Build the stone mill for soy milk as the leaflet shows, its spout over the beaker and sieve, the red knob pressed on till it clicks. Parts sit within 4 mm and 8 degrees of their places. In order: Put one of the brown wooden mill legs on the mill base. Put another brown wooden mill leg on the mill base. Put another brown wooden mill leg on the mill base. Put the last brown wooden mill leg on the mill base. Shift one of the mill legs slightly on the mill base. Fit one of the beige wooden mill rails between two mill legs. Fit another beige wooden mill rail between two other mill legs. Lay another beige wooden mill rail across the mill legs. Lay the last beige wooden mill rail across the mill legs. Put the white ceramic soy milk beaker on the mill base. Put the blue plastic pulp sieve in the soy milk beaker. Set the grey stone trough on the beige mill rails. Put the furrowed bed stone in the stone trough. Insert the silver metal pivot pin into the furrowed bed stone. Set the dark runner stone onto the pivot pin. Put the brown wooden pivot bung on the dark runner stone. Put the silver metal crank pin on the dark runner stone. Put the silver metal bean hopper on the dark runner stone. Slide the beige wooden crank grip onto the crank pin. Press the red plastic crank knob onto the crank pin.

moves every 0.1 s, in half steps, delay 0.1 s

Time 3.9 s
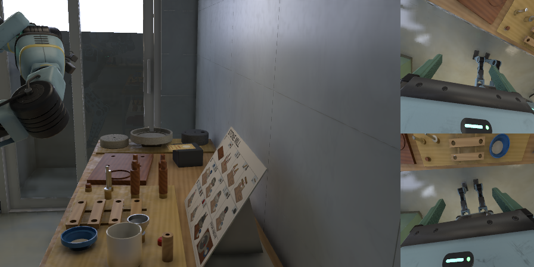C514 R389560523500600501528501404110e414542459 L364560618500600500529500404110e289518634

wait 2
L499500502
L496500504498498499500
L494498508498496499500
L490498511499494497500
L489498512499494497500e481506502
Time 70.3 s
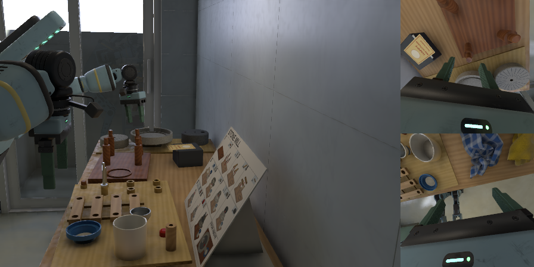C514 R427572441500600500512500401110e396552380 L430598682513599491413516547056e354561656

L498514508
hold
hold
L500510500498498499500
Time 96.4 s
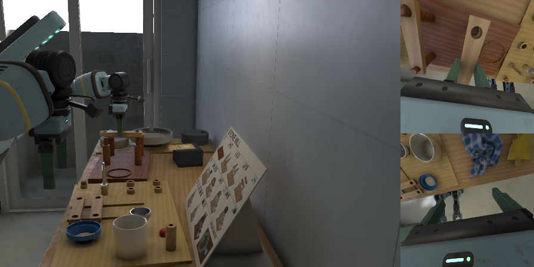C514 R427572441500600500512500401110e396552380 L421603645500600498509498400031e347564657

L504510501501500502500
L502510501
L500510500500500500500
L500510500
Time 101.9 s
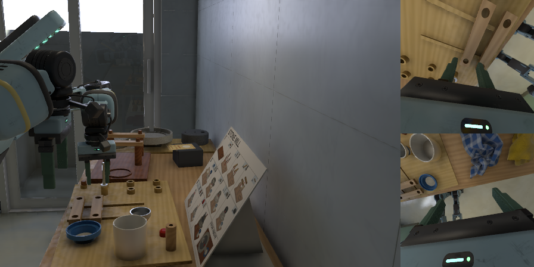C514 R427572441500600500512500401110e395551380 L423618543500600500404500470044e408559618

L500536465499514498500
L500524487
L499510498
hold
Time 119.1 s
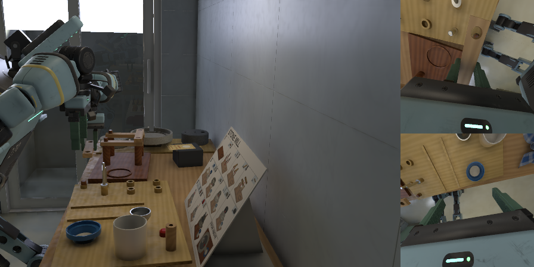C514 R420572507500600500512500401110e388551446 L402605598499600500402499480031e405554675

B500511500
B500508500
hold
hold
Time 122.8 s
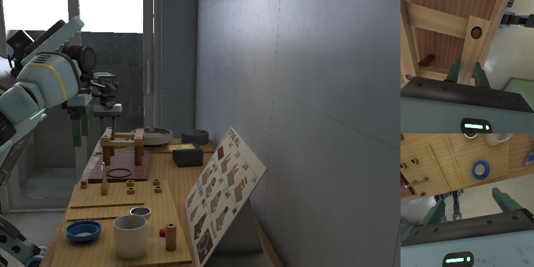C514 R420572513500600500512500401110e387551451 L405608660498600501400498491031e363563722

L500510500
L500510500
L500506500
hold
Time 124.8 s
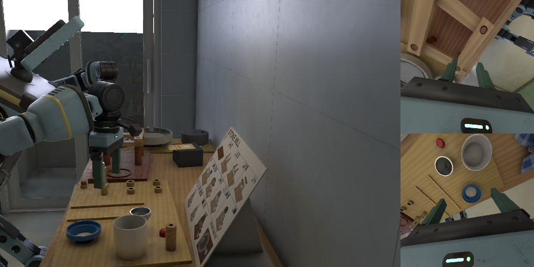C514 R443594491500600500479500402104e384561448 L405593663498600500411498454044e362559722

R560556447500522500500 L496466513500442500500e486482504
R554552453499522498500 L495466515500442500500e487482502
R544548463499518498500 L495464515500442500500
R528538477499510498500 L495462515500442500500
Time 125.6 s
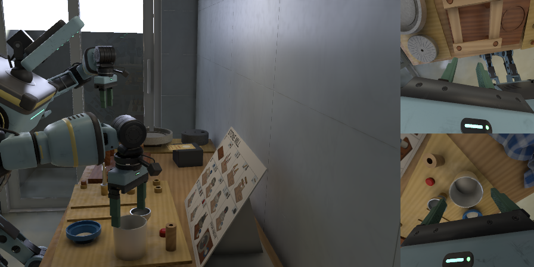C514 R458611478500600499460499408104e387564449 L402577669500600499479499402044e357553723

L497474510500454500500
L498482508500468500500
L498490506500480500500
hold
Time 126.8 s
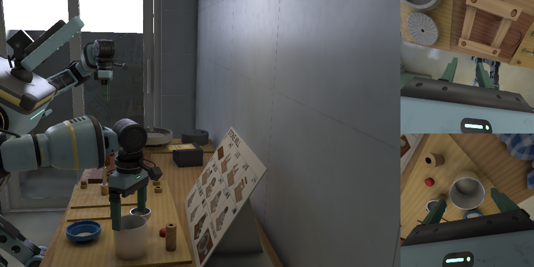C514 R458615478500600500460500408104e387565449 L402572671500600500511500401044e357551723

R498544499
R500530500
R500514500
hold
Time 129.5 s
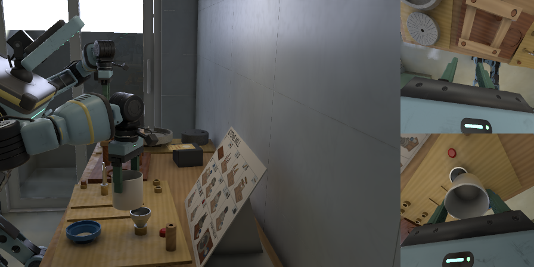C514 R451601506500600500470500405083e394561454 L402572671499600500511500401044e357550723

R476496610501488502500e549486544
R474496609500488500500e547486552
R474496609500488500500e546486556
R474496609502488501500
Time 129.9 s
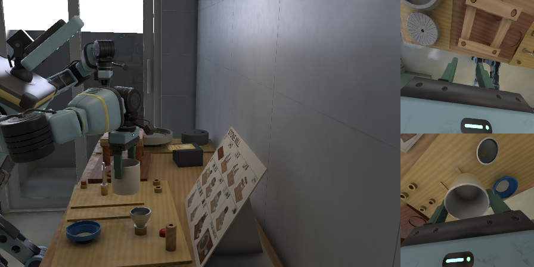C514 R446600529499600499478499402083e405559464 L402572671499600500511500401044e357550723

R476496610500488500500
R476498610500488500500
R476496608500488500500
R474496609502488501500e538486589
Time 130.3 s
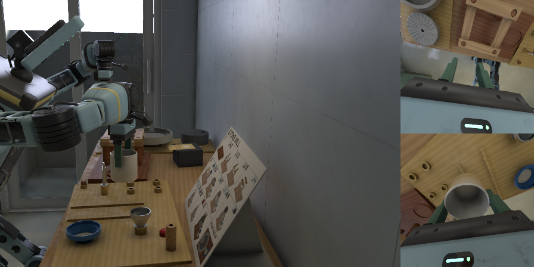C514 R441600553499600499487499401083e415557479 L402572671499600500511500401044e357550723

R474496609502488501500e534486589
R474496607500488500500e530488597
R477496606500490500500e523490597
R478496600500490500500e516492593
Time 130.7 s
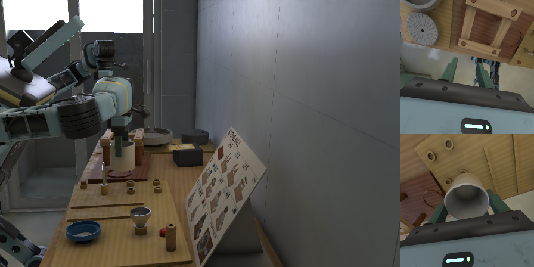C514 R435599577499600499496499400083e423554499 L402572671499600500511500401044e357550723

R479500590500490500500e510496584
R481510578502492501500e505500573
R483522570502494499500
R481538576500492500500
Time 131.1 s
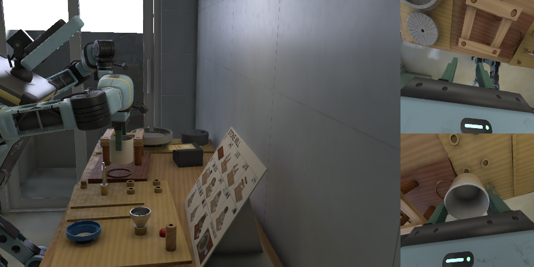C514 R431601596498600499502499400083e426553518 L402572671499600500511500401044e357550723

R480548588500490500500
R481552586500490500500
R481548576500490500500
R488540548
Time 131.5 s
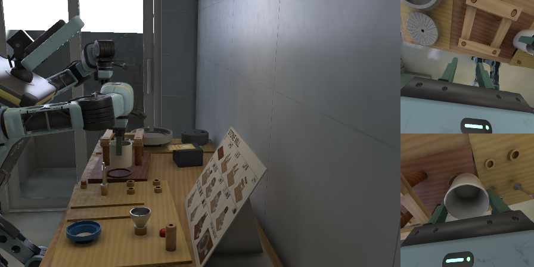C514 R427611613498600498509498400083e425558536 L402572671499600500511500401044e357550723

R494530521
R501516504
hold
hold
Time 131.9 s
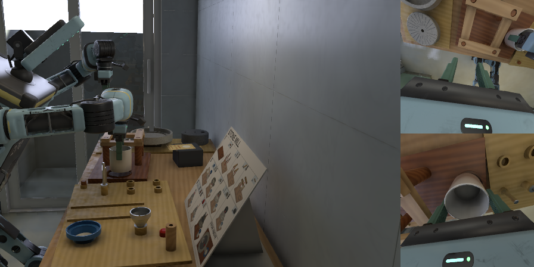C514 R426617618498600498511499401083e424562542 L402572671499600500511500401044e357550723

hold
R499500498
R497502495
R497504495502500499500
R495504494
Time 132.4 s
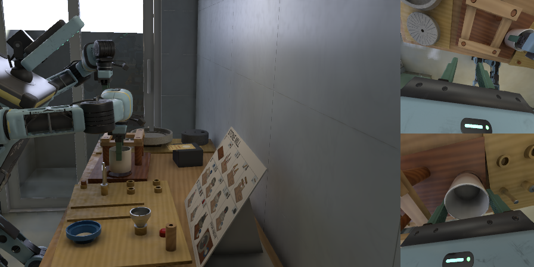C514 R425617618498600499511499401083e424562542 L402572671499600500511500401044e357550723

R495504494
R495504494
R497506495
R499508498
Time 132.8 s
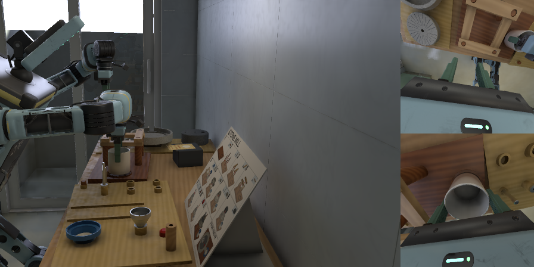C514 R424618617499600500511500401083e425563540 L402572671499600500511500401044e357550723

R498508499
R498508499
R500508500
R500508500
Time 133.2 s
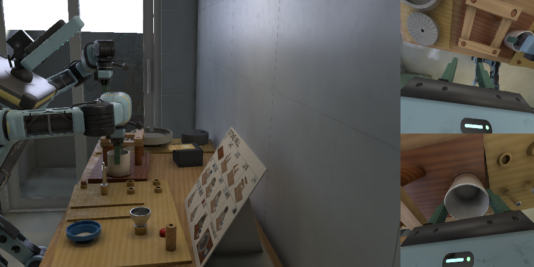C514 R424620616499600500511500401083e425564540 L402572671499600500511500401044e357550723

hold
hold
R500500500
hold
hold
hold
R500498500
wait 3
R500500500500500500521
hold
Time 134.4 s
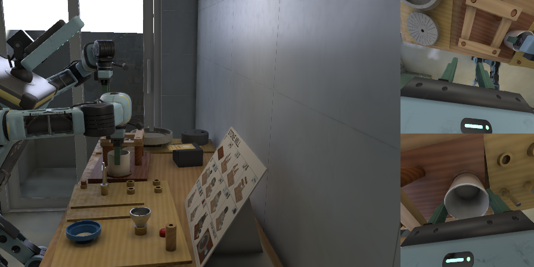C514 R424620616499600499511500401083e425564540 L402572671499600500511500401044e357550723

hold
hold
hold
R500494500
R500486500
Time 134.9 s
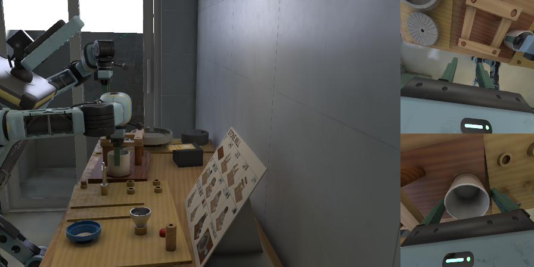C514 R424620616499600499511500401104e425564540 L402572671499600500511500401044e357550723

R501464498
R500440494
R501434477
R501448454501502498500
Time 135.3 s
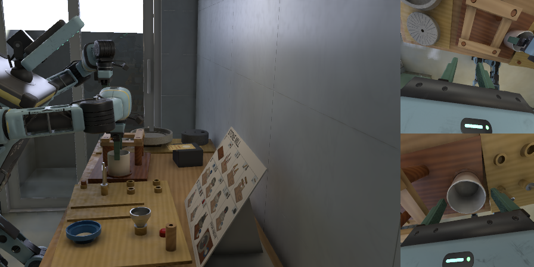C514 R424613616499600500511500401104e425560539 L402572671499600500511500401044e357550723

R501462427500506500500
R499472406500506500500
R500480404500506500500
R499486414499506502506
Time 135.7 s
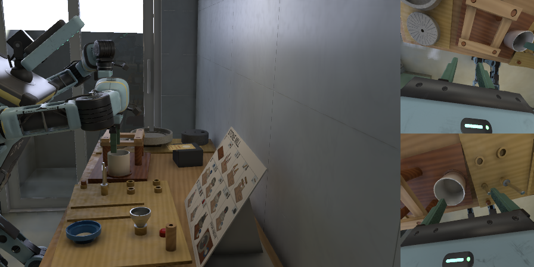C514 R424604601500600500508500400104e426556525 L402572671499600500511500401044e357551723

R500490423499504502500
R501496427500504500500e491496426
R500500416500506500500e485496418
R500500404498506501500
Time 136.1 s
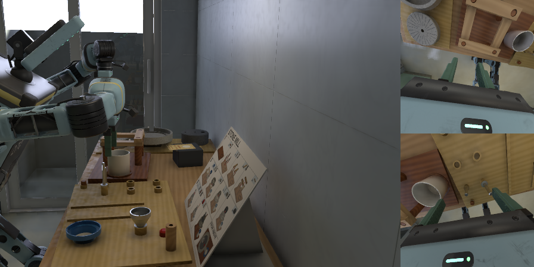C514 R424601584500600501504501400110e425555507 L402572671500600500511500401044e356550723

R499500393498506501500
R499500391500506500500
R499502398500506500500
R500508408500506500500
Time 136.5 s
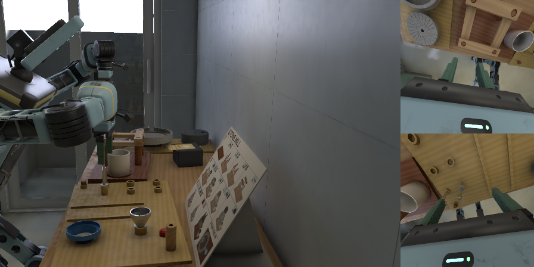C514 R424601562500600501500501400110e419557485 L402572671499600500511500401044e356550723

R499518412e449510420
R498528408498506501500
R498532401498508501500
R499536398500506500500
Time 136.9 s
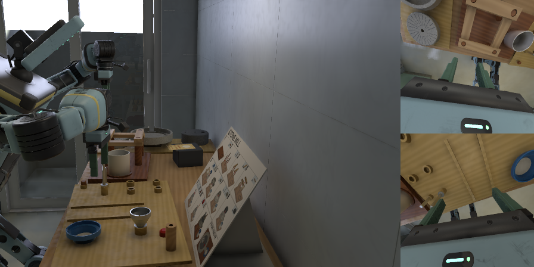C514 R424605542500600501496501400110e407560467 L402572671499600500511500401044e357550723

R499536398500506500500
R499536399500506500500
R499536399498506499500
R499536399498506499500
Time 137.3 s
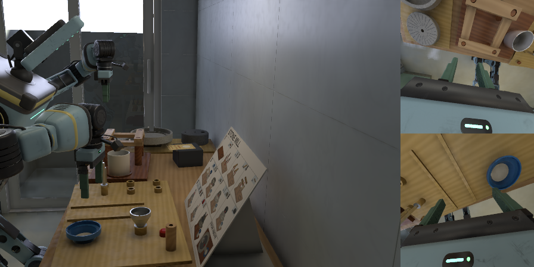C514 R424613520500600501491501400110e389566451 L402572671500600500511500401044e357550723

R499536406500506500500
R501534415500506500500
R500530437
R500528466498502499500
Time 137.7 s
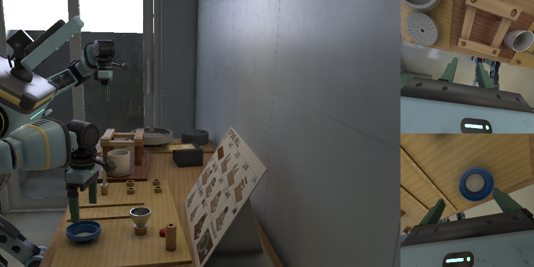C514 R423621499500600501486501401110e372568442 L402572671500600500511500401044e357550723

R499520489
R501508498
hold
hold
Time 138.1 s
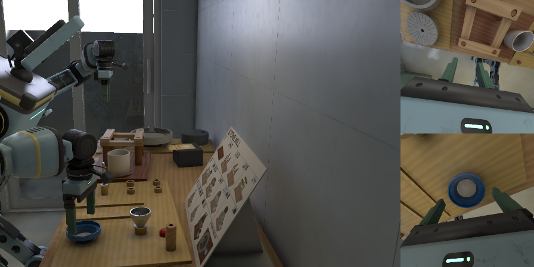C514 R423625495500600500485500401110e368569441 L402572671499600500511500401044e357550723

hold
R501506502
R503514503
R502524501
R502530501
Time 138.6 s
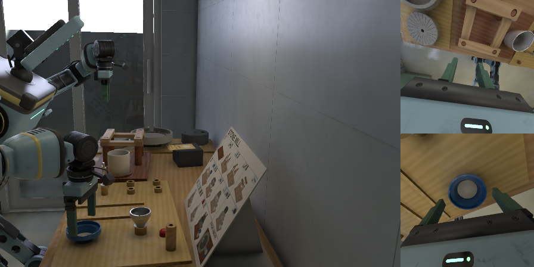C514 R424627495500600500486500401110e369569441 L402572671499600500511500401044e357550723

R500528500
R500518500
R501508498
R500504500
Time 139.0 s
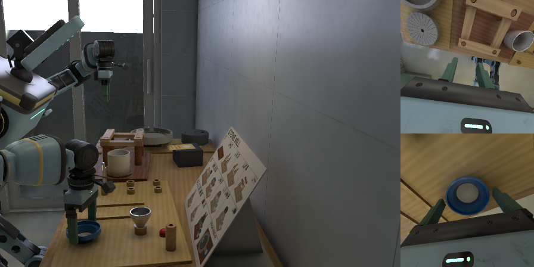C514 R424632495500600500485500401110e369570441 L402572671499600500511500401044e357550723

hold
R500500500500500500460
R500498500500500500460
R500498500500500500460
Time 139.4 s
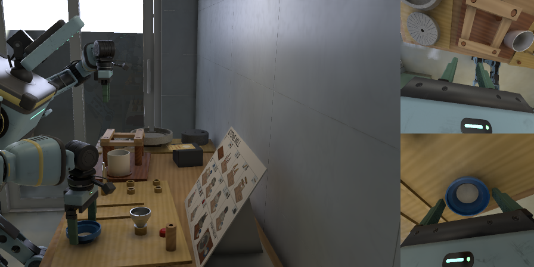C514 R424632495500600500485500401102e369570441 L402572671499600500511500401044e357550723

R500500500500500500460
R500500500500500500490
R500500500500500500490
R500500500500500500490
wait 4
R500488500
R500470500
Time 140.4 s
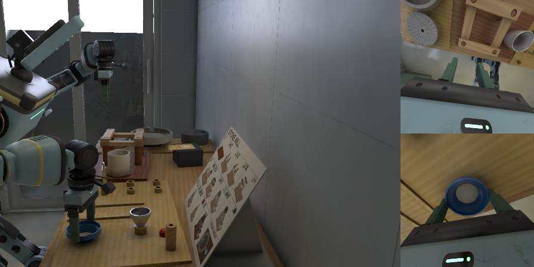C514 R424632495500600500485500401090e369570441 L402572671499600500511500401044e357550723

R502444501
R502420501
R502404499
R501396498e510476503 Le500502500
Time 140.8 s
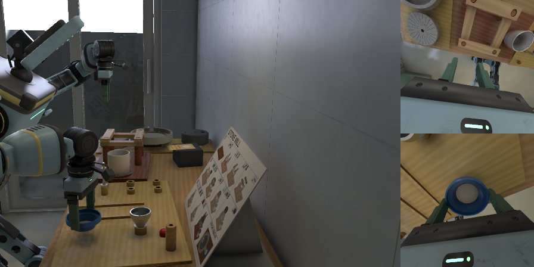C514 R424621495501600500486500401090e369568441 L402572671499600500511500401044e357550723

R502398501
R502410501
R502436501
R501462498
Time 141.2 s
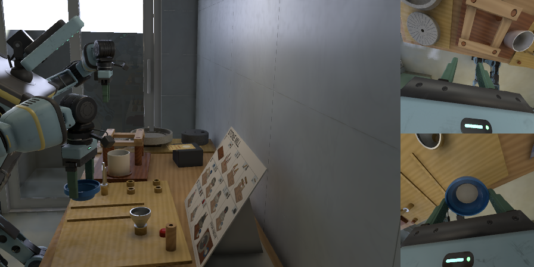C514 R424599495501600500486500401090e371564442 L402572671499600500511500401044e357551723

R500482500
hold
hold
hold
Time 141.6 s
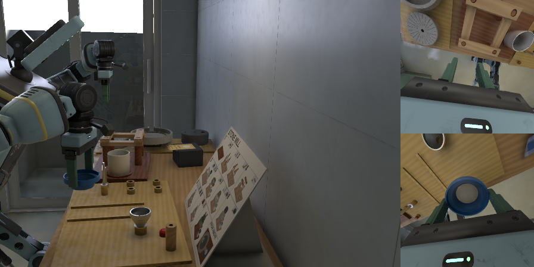C514 R424594495500600500486500401090e373563442 L402572671499600500511500401044e357551723

hold
B500503500
B500506500
B500510500
B500513500
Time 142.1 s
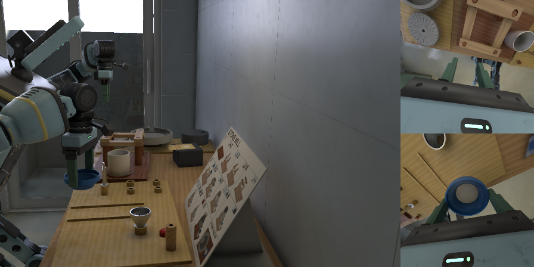C514 R424594496500600500486500401090e373563444 L402572672499600500511500401044e357551724

B500516500
B500519500
B500522500
B500524500
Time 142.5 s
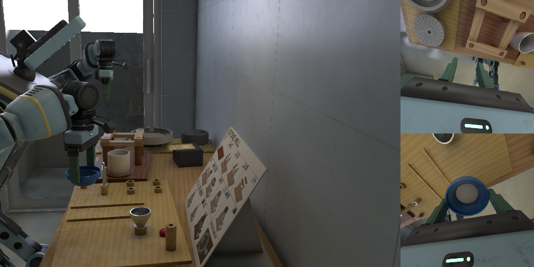C514 R423594504500600500486500401090e372563450 L401572680499600500511500401044e356551731

B499527500
B499529499
B500531499
B500533500
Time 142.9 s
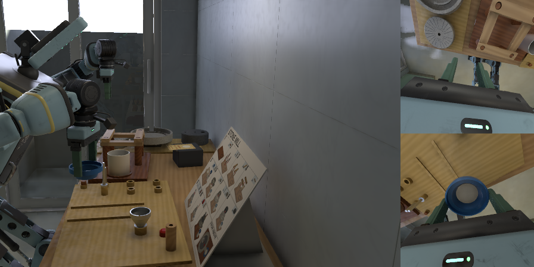C514 R421594515500600500486500401090e370563462 L399572692500600500511500401044e354551742

B500535500
B500537500
B500538500
B499538500
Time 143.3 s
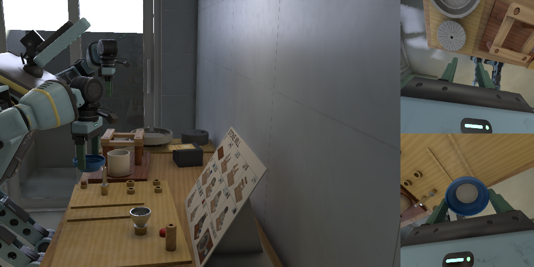C514 R420594531500600500486500401090e368563476 L398572707499600500511500401044e353551757

B499539500
B500539499
B500539499
B500539500
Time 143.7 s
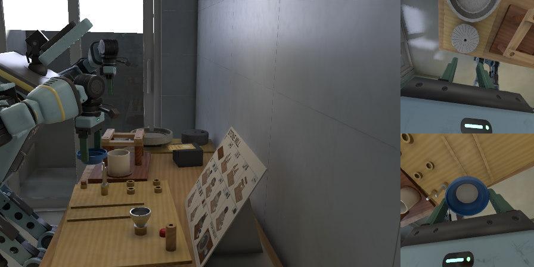C514 R417594548500600500485500401090e366563493 L395572724500600500511500401044e351551773

B500539500
B500538500
B499537500
B499536500
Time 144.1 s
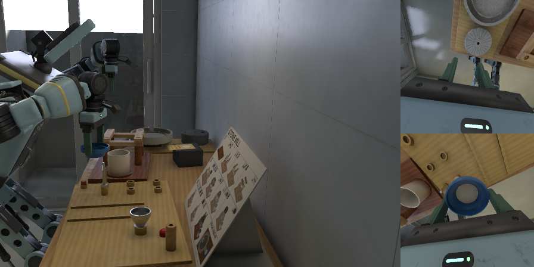C514 R415594564500600500485500401090e364563510 L394572740499600500511500401044e349551790

B500535500
B500532500
B500530499
B500528499
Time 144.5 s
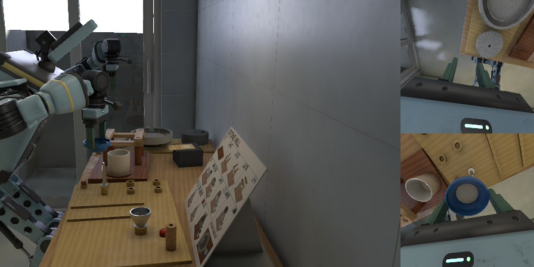C514 R414594579500600500485500401090e362563525 L392572755499600500511500401044e347551805

B500526500
B499523500
B499520500
B500517500
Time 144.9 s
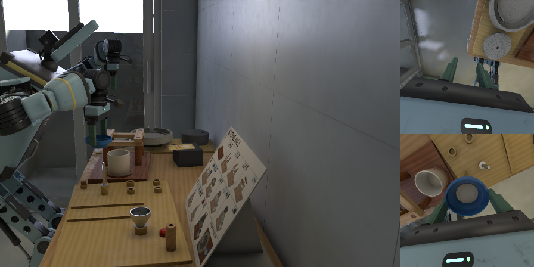C514 R412594589500600500485500401090e361563536 L391572766499600500511500401044e346551816

B500514500
B500511500
B500508500
B500505500
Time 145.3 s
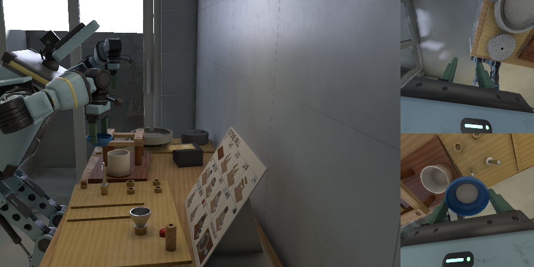C514 R412594595500600500485500401090e360563542 L390572771499600500511500401044e345551823

hold
hold
R505504506
R509506517
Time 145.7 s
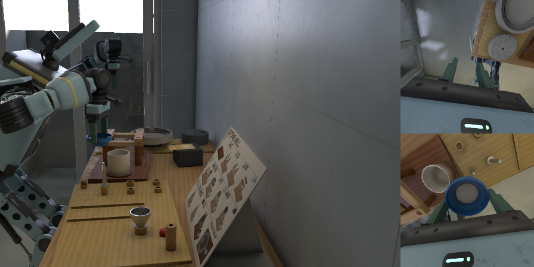C514 R411594596500600500485500401090e360563543 L390572772499600500511500401044e345551824

R521512533
R530520546
R539526559
R543530567
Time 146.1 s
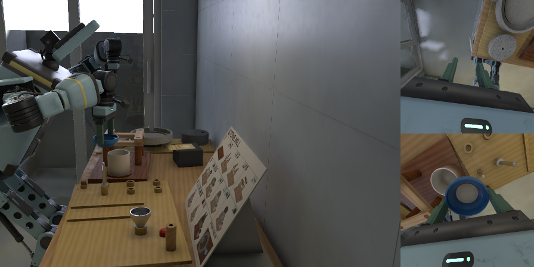C514 R417598604500600500485500401090e367563546 L390572772499600500511500401044e345551824

R538530561502500501500
R530530548
R517526528
R507520510
